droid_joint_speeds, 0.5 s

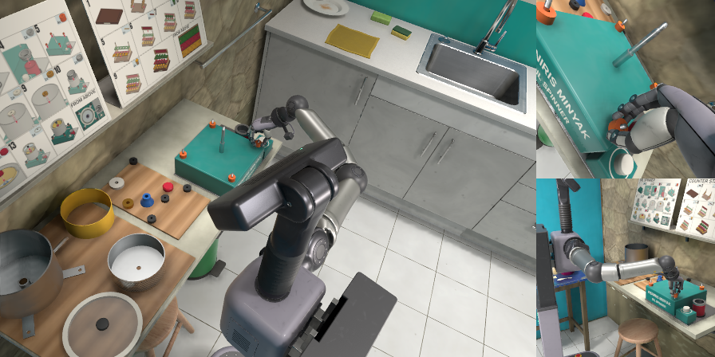R joints 151 95 38 75 -70 -71 -46, 438 -503 111, 0 0 -100, 90 44 0, 14, tips 13 24 104, 20 48 105, 5 53 105, -8 36 49. Torso joints 754. Base. Camera -66 347 1020, 31 -60 -74, -79 -60 16

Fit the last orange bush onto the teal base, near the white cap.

[-0.01, 0.01, 0.00, 0.00, 0.00, 0.01, -0.01, 1.00, 0.000, 0.000, 0.000, 0.000, 0.000, 0.000, 0.000, 0.000, 0.000, 0.000, 0.000, 0.000, 0.000, 0.000, 0.000, 0.000]
